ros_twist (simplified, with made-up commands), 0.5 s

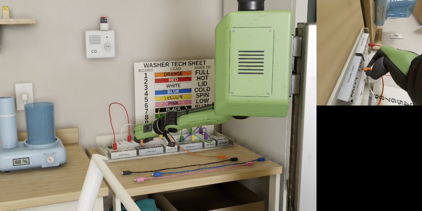R 495 -623 59, 30 -76 -57, 95 32 8, 0, tips 13 37 123, 16 58 125, 7 45 63, -10 43 56. Base. Camera 30 1053 542, 22 -96 -19, -97 -23 -1

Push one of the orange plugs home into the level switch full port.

twist: {linear: {x: -0.004, y: -0.006, z: -0.013}, angular: {x: 0.00, y: 0.00, z: 0.00}}
gripper: {position: 0.000}
thumb: {thumb_x: 0.002, thumb_y: 0.000, thumb_z: 0.002}
index: {index_x: 0.000, index_y: 0.002, index_z: 0.002}
middle: {middle_x: 0.000, middle_y: 0.000, middle_z: 0.000}
ring: {ring_x: 0.000, ring_y: 0.000, ring_z: -0.003}
cmd_vel: {linear: {x: 0.000, y: 0.000}, angular: {z: 0.000}}
